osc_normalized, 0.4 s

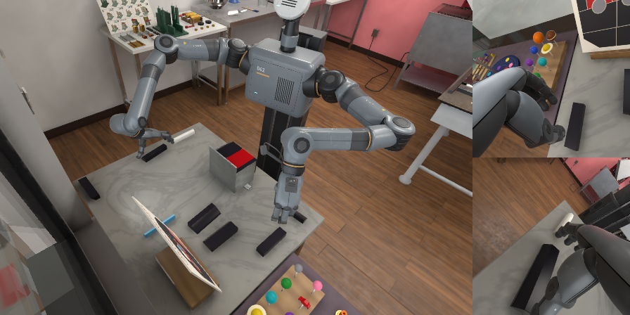R 500 -363 34, 2 11 -99, -99 11 -1, 96, tips 17 -32 110, 31 125 111, 6 126 112, -20 125 109. L 585 260 178, -9 -10 -99, -88 -47 12, 35, tips 16 -21 124, 26 -73 124, 6 -72 125, -13 -41 67. Base. Camera 1081 378 854, -63 -35 -69, -53 84 6

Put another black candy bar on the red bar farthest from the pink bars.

[0.011, -0.004, -0.120, 0.000, 0.000, 0.000, -1.00, -0.002, 0.028, 0.035, 0.001, -0.037, 0.028, 0.000, -0.041, 0.038, 0.010, -0.050, 0.040, 0.000, 0.000, 0.000, 0.000, 0.000, 0.000, 0.27, 0.000, 0.000, 0.000, 0.000, 0.000, 0.000, 0.000, 0.000, 0.000, 0.000, 0.000, 0.000, 0.000, 0.000, 0.000]
